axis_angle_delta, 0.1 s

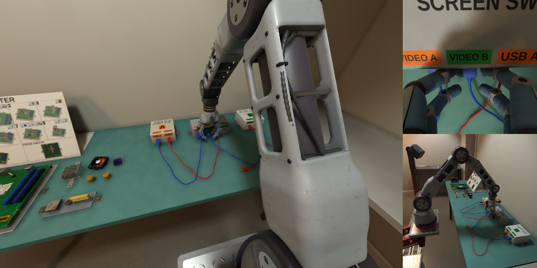R 855 2 39, -4 -1 -100, 2 -100 1, 32, tips 19 -24 147, 18 23 147, -18 22 146, -18 -22 146. Base. Head -13 40. Camera 319 171 514, 75 -18 -64, -23 -97 0

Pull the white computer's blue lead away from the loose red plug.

position: -0.2 0.0 0.3; gripper: 3.2; thumb: 0.0 0.1 0.0; index: 0.0 0.1 0.0; middle: 0.0 0.2 0.0; ring: 0.0 -0.2 0.0
base: 0.0 0.0 0.0
head: 0.1 -0.1
